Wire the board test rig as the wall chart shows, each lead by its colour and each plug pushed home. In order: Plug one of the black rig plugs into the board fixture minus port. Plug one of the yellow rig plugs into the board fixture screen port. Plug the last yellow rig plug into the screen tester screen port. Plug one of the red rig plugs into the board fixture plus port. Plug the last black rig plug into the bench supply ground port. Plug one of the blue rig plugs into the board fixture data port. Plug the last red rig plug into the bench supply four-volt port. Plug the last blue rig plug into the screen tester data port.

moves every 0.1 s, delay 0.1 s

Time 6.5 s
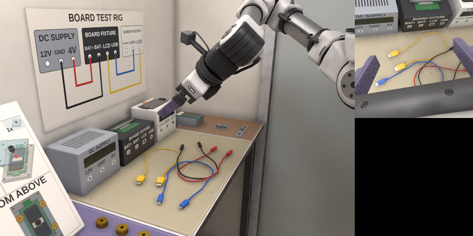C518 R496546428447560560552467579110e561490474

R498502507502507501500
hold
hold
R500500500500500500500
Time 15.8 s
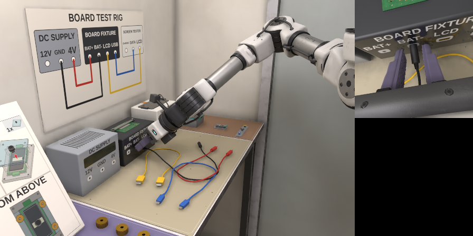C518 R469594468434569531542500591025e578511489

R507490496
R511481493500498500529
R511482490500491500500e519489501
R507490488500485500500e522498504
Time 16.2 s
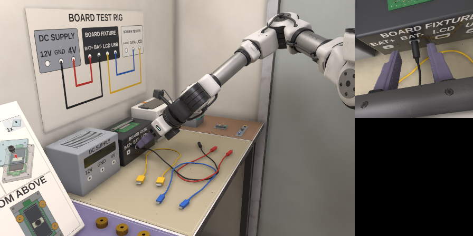C518 R473589466432568527537500593053e583507489

R503497487500482500500e518500503
R501500487500481499500e514501502
R500501488500481499500e512501502
R500501488500481500500
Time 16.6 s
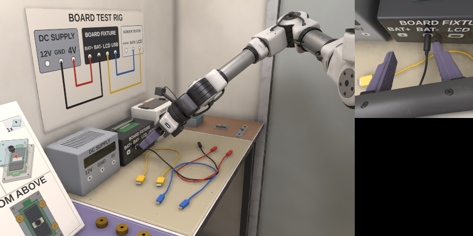C518 R474588460428569509512499599054e589508490

R500501489500481500500e501486496
R501500489499481500500e494476491
R500500488499481500500e488467487
R501500488500481499500e479460481
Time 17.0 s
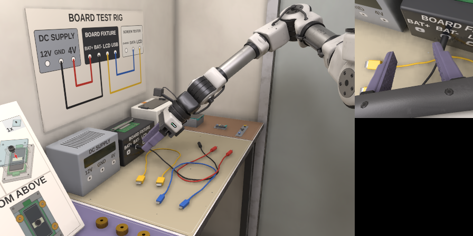C518 R474588456428569489485500599054e588499487

R500499488500481500500e471456474
R499498490500482501500e471463474
R501499490500483500500e481481484
R501500491500485499500e490494494
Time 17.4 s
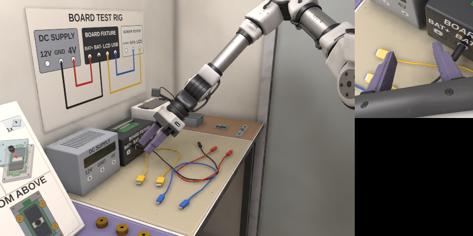C518 R474588451433569471460499592054e578485478

R503501491500485498500e492499497
R502501490500484499500e489499496
R501500489500482500500e487500496
R501501488500481500500e486502496
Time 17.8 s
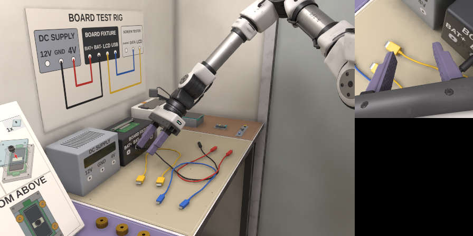C518 R475588447443570457440499580054e574485477

R501502488500481500500e485504496
R501503488500481500500e484505497
R501503488500481500500e483506497
R501504489500481500500e481506495
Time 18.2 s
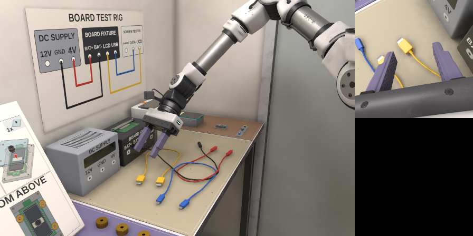C518 R475589442456570443420499560054e568487475

R501505489500481500500e478505492
R501505489501481500500e476504489
R501506489501482500500e475504488
R501506490500484500500e478505489
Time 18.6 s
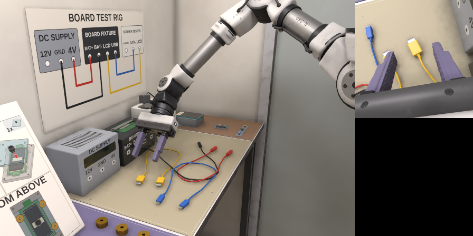C518 R476592437473570434407499537054e558489471

R501504492500487500500e482504491
hold
hold
hold
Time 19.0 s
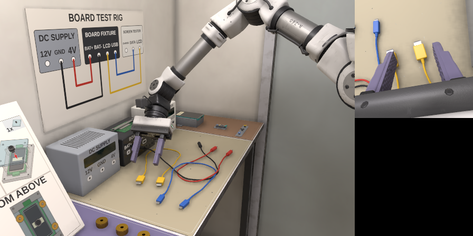C518 R476593435481570432403499526054e554490469

hold
R496509497500500500480
R494517494
R493521493500500499500
R494519496
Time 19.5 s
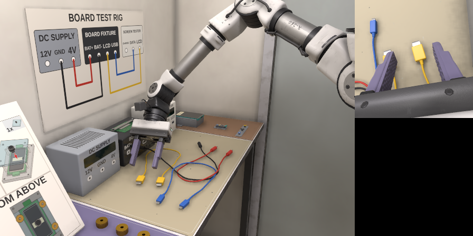C518 R475597434481570432403499526054e550494469

R497516497
R499514499
hold
R500503500
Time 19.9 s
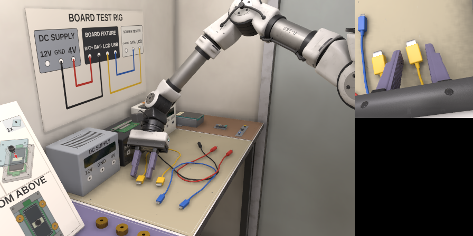C518 R473604433481570432403499526034e548498469

hold
R500502500500500500466
hold
hold
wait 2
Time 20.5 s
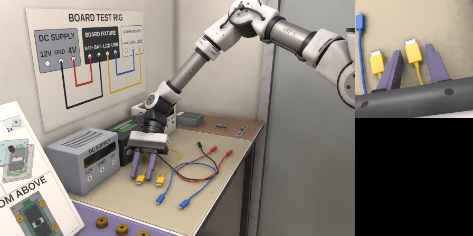C518 R473604433481570432403499526023e548498470

hold
hold
hold
R501489502500503500500
R502478504500506500500
